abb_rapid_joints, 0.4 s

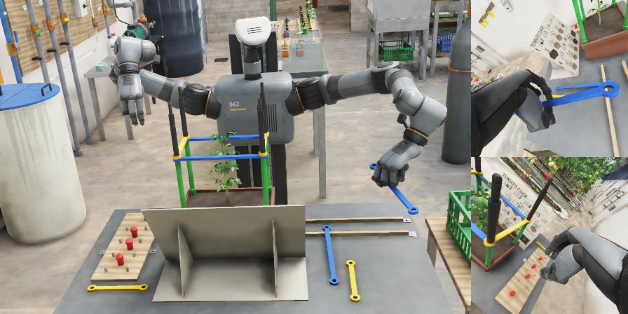R joints 91 121 -52 127 115 -77 27, 437 -330 396, -1 0 -100, 99 16 -1, 30, tips 17 24 124, 26 70 124, 6 70 125, -13 40 67. L joints 93 83 -88 71 137 -72 -52, 620 395 229, -4 -3 -100, -57 82 0, 1, tips 16 -34 107, 25 -56 109, 6 -45 63, -14 -43 56. Torso joints 456. Base. Camera 1913 137 910, -91 -11 -40, -9 99 -8
T_ROB_R: MoveAbsJ [90.7,121.0,-52.2,127.5,115.2,-77.4,26.8], vmax, fine, tool0;
T_ROB_R: g_MoveTo 29.6;
T_ROB_R: Set_thumb [16.7,23.8,123.7];
T_ROB_R: Set_index [25.6,69.7,124.3];
T_ROB_R: Set_middle [5.6,70.0,124.7];
T_ROB_R: Set_ring [-13.1,40.2,66.6];
T_ROB_L: MoveAbsJ [93.3,83.3,-87.8,71.2,137.5,-71.7,-52.0], vmax, fine, tool0;
T_ROB_L: g_MoveTo 0.6;
T_ROB_L: Set_thumb [15.7,-33.5,106.5];
T_ROB_L: Set_index [24.8,-56.4,109.2];
T_ROB_L: Set_middle [5.6,-44.8,63.4];
T_ROB_L: Set_ring [-13.5,-42.7,56.4];
Set_torso [455.7];
Set_base [0.0,0.0,0.0];

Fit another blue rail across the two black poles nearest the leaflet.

T_ROB_R: g_MoveTo 29.9;
T_ROB_R: Set_thumb [16.7,23.6,123.9];
T_ROB_R: Set_index [25.6,70.1,124.3];
T_ROB_R: Set_middle [5.6,69.9,124.7];
T_ROB_R: Set_ring [-13.2,40.3,66.2];
T_ROB_L: MoveAbsJ [104.8,87.9,-88.2,79.0,132.0,-71.9,-31.7], vmax, fine, tool0;
T_ROB_L: g_MoveTo 0.0;
T_ROB_L: Set_thumb [19.0,-44.6,101.5];
T_ROB_L: Set_index [23.8,-43.5,100.4];
T_ROB_L: Set_middle [5.6,-44.3,63.6];
T_ROB_L: Set_ring [-13.4,-42.8,56.4];
